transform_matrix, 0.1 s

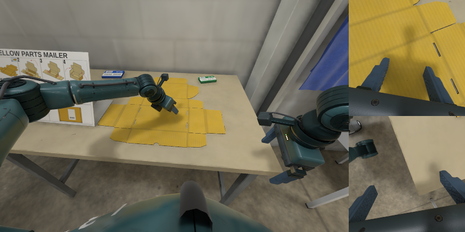R 337 -241 103, 11 5 -99, 99 -12 11, 110. L 596 78 37, 46 -31 -83, -56 -83 0, 60. Base. Head 6 44. Camera 111 9 460, 72 7 -69, 10 -99 0
right matrix: 0.110 0.988 0.113 0.337 0.992 -0.116 0.052 -0.241 0.065 0.106 -0.992 0.103; gripper: 0.110
left matrix: 0.691 -0.562 0.455 0.596 -0.468 -0.827 -0.310 0.078 0.551 0.001 -0.835 0.037; gripper: 0.060
base: 0.000 0.000 0.000
head: 0.104 0.768

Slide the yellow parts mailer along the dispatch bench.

right matrix: 0.030 0.991 0.131 0.335 0.999 -0.034 0.024 -0.237 0.028 0.130 -0.991 0.104
left matrix: 0.691 -0.562 0.455 0.596 -0.468 -0.827 -0.311 0.078 0.551 0.001 -0.834 0.038
